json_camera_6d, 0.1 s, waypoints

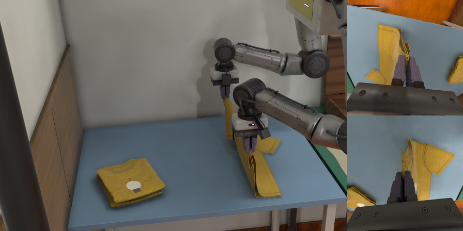R 191 -79 1719, 7 89 45, 99 -10 5, 4. L 226 92 1379, 6 89 45, -99 10 -5, 7. Base. Camera 907, -7 -89 -45
{"right": {"position": [0.191, -0.079, 1.719], "rotation": [-0.092, -0.445, 0.891, 0.993, -0.104, 0.051], "gripper": 0.004}, "left": {"position": [0.226, 0.092, 1.379], "rotation": [0.088, 0.447, -0.890, -0.994, 0.095, -0.050], "gripper": 0.007}, "base": [0.000, 0.000, 0.000]}

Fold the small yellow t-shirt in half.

{"right": {"position": [0.187, -0.080, 1.719], "rotation": [-0.108, -0.445, 0.889, 0.992, -0.111, 0.065], "gripper": 0.001}, "left": {"position": [0.223, 0.091, 1.378], "rotation": [0.103, 0.445, -0.890, -0.993, 0.102, -0.064], "gripper": 0.008}, "base": [0.023, 0.000, 0.000]}
